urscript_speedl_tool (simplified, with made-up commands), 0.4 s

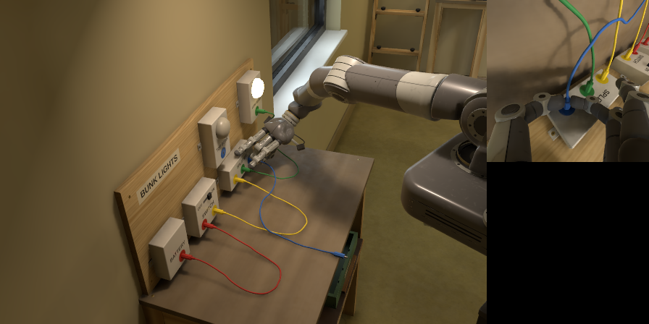R -29 924 1359, -68 64 -35, -27 -67 -69, 6, tips 0 -17 156, 30 95 176, 0 13 159, -30 102 174. Camera 976, -4 56 83, 100 7 0

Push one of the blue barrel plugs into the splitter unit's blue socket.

speedl(in_tool([0.011, 0.000, -0.007, 0.00, 0.00, 0.00]), a=5)
rq_move(255)
set_thumb([0.000, -0.019, 0.014])
set_index([0.000, 0.000, 0.000])
set_middle([0.000, 0.030, 0.028])
set_ring([0.000, -0.005, 0.003])
